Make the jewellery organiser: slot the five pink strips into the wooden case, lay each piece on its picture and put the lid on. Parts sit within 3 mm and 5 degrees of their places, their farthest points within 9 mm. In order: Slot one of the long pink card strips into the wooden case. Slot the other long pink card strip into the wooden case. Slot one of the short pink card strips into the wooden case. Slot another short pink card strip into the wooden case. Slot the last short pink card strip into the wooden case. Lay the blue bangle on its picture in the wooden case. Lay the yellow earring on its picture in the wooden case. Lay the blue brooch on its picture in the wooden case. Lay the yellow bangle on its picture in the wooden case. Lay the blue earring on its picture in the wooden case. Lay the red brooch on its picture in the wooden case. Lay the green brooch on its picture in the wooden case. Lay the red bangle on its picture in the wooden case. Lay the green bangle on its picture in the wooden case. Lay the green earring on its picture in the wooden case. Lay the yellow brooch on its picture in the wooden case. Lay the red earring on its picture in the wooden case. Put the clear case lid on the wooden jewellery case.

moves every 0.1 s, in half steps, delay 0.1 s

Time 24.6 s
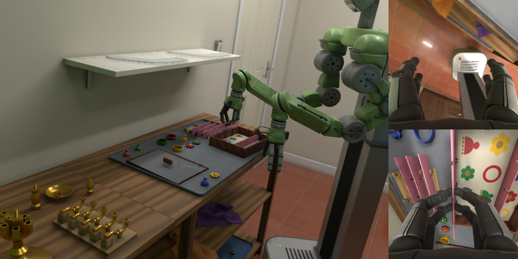C519 R563638690487599510578516439000t518494646i518507646m482507646r482493646e644603687 L598642588500600500505500600126t518574647i518426647m482426647r482574647e672599590

R547502471
R525502486
hold
hold
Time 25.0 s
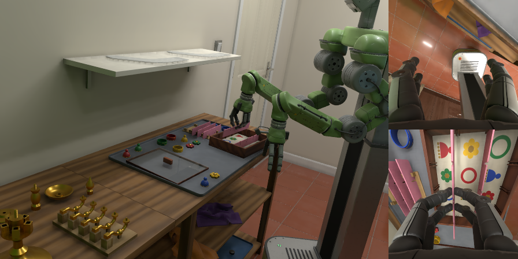C519 R574638683489599509577514438000t518494646i518507646m482507646r482493646e652603686 L598642588500600500505500600126t518574647i518426647m482426647r482574647e672599590

hold
hold
hold
R500500500498500489500
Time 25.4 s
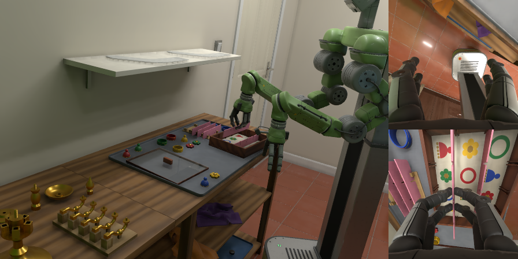C519 R574638683490599509577513438000t518494646i518507646m482507646r482493646e652603686 L598642588500600500505500600126t518574647i518426647m482426647r482574647e672599590

R500500500497502481500
R498504500498502486500
R498510498501500492500
R499510496
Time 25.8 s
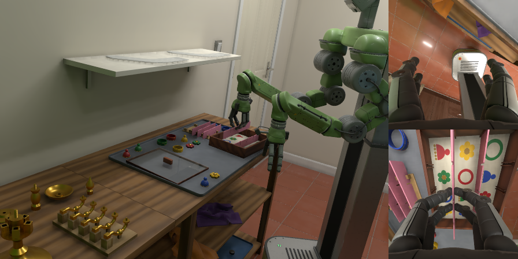C519 R574639683499600508577505437000t518494646i518507646m482507646r482493646e647600686 L598642588500600500505500600126t518574647i518426647m482426647r482574647e672599590

R499506496
R500508498499500504500
R502512500497500506500
R504518501495500503500
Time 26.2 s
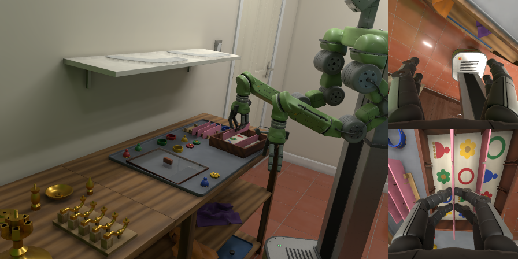C519 R573641682498600508578506437000t518494646i518507646m482507646r482494646e647601685 L598642588500600500505500600126t518574647i518426647m482426647r482574647e672599590

R504524503495500503500
R504528503
R504530501
R502528500500500500500
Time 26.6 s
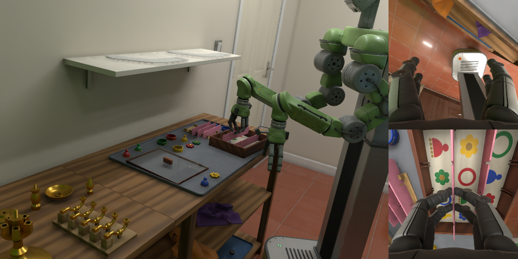C519 R573645683496600505578506437000t518494646i518507646m482507645r482494646e649605686 L598642588500600500505500600126t518574647i518426647m482426647r482574647e672599590

R502526500
R502522500t500513494i500479489r500517492
R502518500
hold
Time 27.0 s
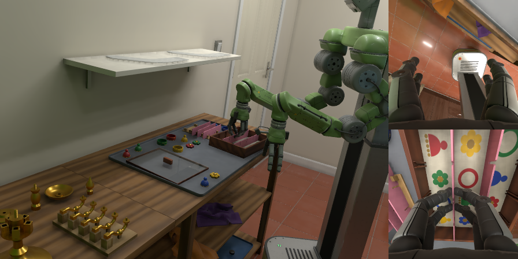C519 R573650683496600505578506437000t518494646i518507646m482507645r482494646e650607686 L598642588500600500505500600126t518574647i518426647m482426647r482574647e672599590

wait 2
Rt500510495i500484492m500487494r500513494
R502500500t500503499i500494498m500495498r500505498
R502498500t500499500i500501500m500501500r500499500
R502492500t500499500i500501500m500501500r500499500
R502480500t500498500i500502500m500502500r500498500
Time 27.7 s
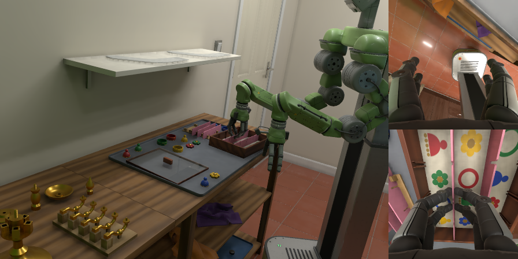C519 R573650683497600505578506437000t518492647i518509647m482508646r482492646e650608686 L598642588500600500505500600126t518574647i518426647m482426647r482574647e672599590

R500468502t500498500i500502500m500502500r500498500
R488466510498498500500t500495500i500505500m500505500r500496500
R472472522r500496500
R449482536498494498500m500503500
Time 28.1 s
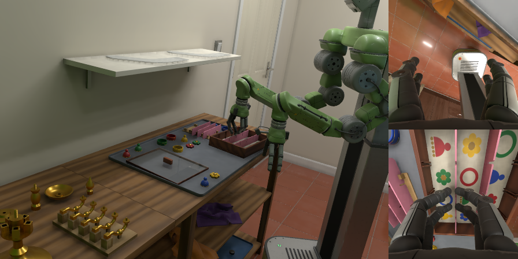C519 R572645684497600504578505438007t518489647i518512647m482512646r482489646e648605686 L598642588500600500505500600126t518574647i518426647m482426647r482574647e672599590

R433494548496492497500i500501500
R424500554496492497500t500499500r500498501
R424504554496492499500
R431504549496492499500
